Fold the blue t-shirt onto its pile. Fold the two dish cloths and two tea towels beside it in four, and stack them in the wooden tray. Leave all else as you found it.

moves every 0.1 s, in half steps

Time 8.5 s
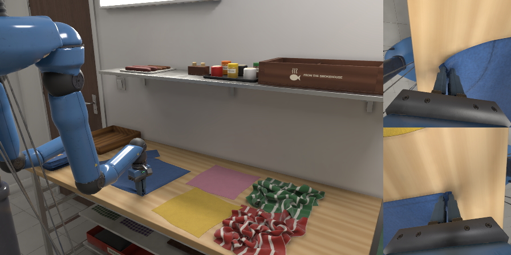C517 R439678569500600500435501424011e410621495 L359677609500600500566500576011e316622542

R500502500498500501497 L500502500500500500496
R500502500500500500497
hold
hold
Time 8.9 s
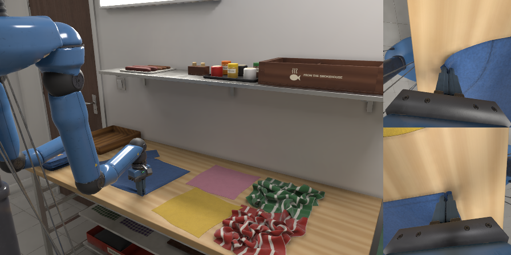C517 R439678569501600501434501424006e410621495 L359677609500600500566500576005e316622542

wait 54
R499500498 L499500498
R499496498 L499498498
R499492498 L498494496
R498490496498500501495 L497488495
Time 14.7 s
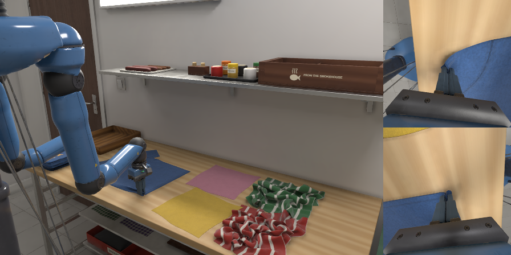C517 R439677569501600500434501424006e410622494 L359677609500600500566500576005e315622541

R499488494 L497484490500500500495
R499486494 L496484488
R498490492500498500500 L496488488500498500500
R498494492500496500500 L496492484498496501500
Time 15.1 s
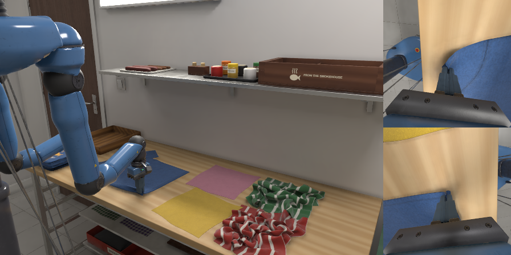C517 R439674568500600500435500424003e410622494 L358673606500600500565500576004e314622540

R498496492500496500500 L495494482498496501500
R499496489500494500500 L494496480500496500500
R498496487500494500500 L494496479500494500500
R497498486500494500500 L493496477500494500500
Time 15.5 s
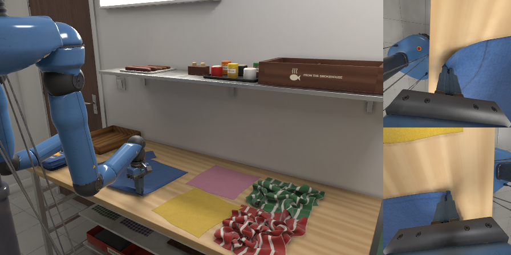C517 R438673565500600500439500421003e409622492 L357673601500600500562500579004e312622537

R496498484500494500500 L492496475500494500500
R496498484500494500500 L490496471500494500500
R496498484500494500500 L491496469500494500500
R495498482500494500500 L490498467500494500500
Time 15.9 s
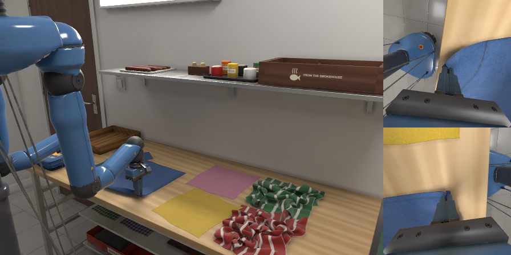C517 R437673562500600500442500418003e408622488 L355672595500600500558500582004e308622532

R494498480500494500500 L489498465500494500500
R496498479500494500500 L490498463500494500500
R495498478500494500500 L489498461500494500500
R495498478500494500500 L488498459500494500500
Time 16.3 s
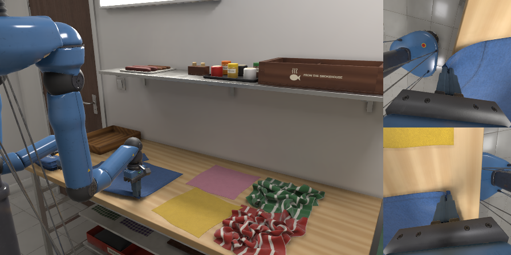C517 R437673558500600500446500416003e406622484 L353671588500600500555500584004e303621525

R494500476500494500500 L486498455498494501500
R494500476500494500500 L486498455497494499500
R495500478500496500500 L488500459499496498500
R495498482500496500500 L489500465500496500500
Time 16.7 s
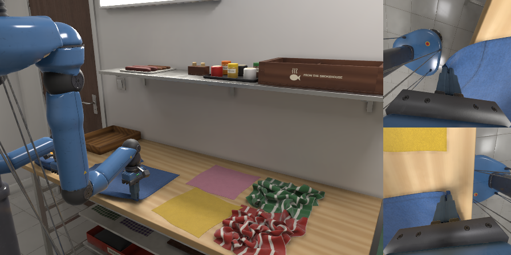C517 R435673552500600500449500414003e404622479 L349671577500600500551500586004e296619519

R497500486500496500500 L492500475
R499500489 L495500482500498500500
R499500494500498500500 L497500490500498500500
R499500498 L498500496
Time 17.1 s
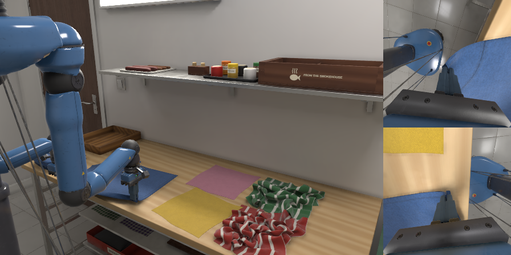C517 R435673550500600500451500413003e403622477 L348671574500600500550500587004e292617517

hold
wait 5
R500498500 L501494502
R501496502 L503488505502500499500
R501494502 L506482508
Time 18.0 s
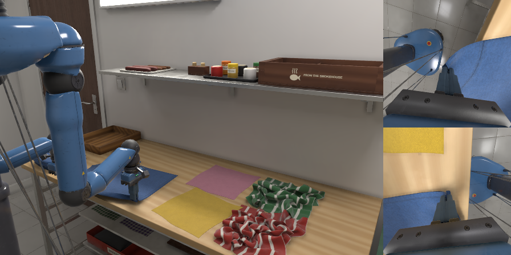C517 R435672550500600500451500413003e403622477 L349670574500600500550500587004e292617517

R502492504 L508476512504500498500
R503490505500502500500 L512472519505500497500
R505490504 L513470525505500497500
R505490506 L517470529505500497500
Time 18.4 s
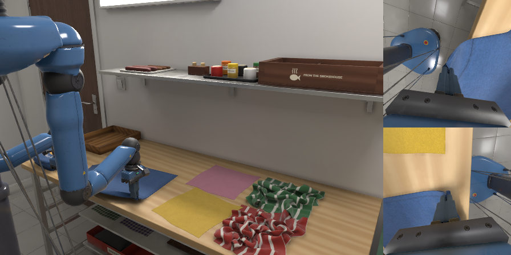C517 R436670551500600500450500413003e404622479 L351664578502600504550496587004e295618520

R505492509 L518472531504502498500
R505492511498500501500 L520474535504502498500
R507492510 L522476538504500498500
R508492512496500502500 L525476544
